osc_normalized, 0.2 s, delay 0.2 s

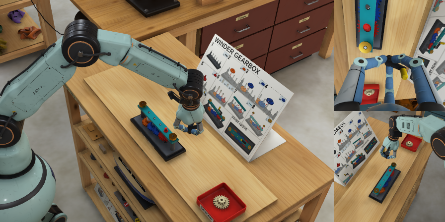R 490 -300 125, 17 13 -98, 89 -45 10, 13, tips 0 -14 144, 11 7 143, -13 8 144. Base. Camera -289 -1022 1222, 49 53 -69, 75 -66 2

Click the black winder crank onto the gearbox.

[-0.056, 0.076, 0.018, -0.106, -0.016, 0.630, 0.72, 0.000, 0.000, 0.000, 0.000, 0.000, 0.000, 0.000, 0.000, 0.000, 0.000, 0.000, 0.000]
